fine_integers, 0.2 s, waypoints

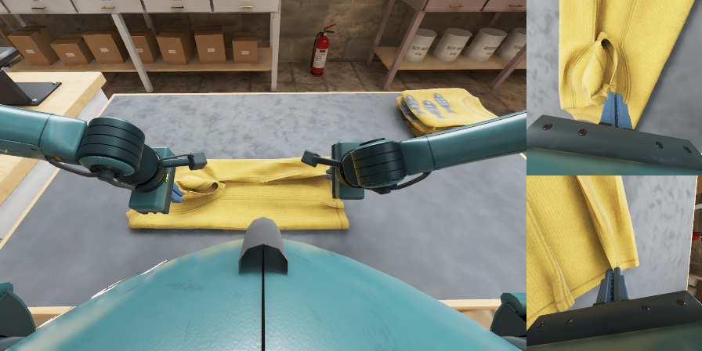R 428 -166 873, 57 1 -82, 82 -1 57, 2. L 355 189 888, 27 0 -96, -96 -1 -27, 2. Base. Head 0 52. Camera 104 0 1281, 62 0 -79, 0 -100 0
42775,-16621,87304,18847,18773,5898,245,35490,18894,88813,-20897,20672,-2852,199,0,0,0,-3,9058

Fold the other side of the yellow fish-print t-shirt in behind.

42217,-16613,87231,18786,18728,5961,375,34926,18905,88866,-20980,20766,-2692,510,-33,0,0,-5,9050
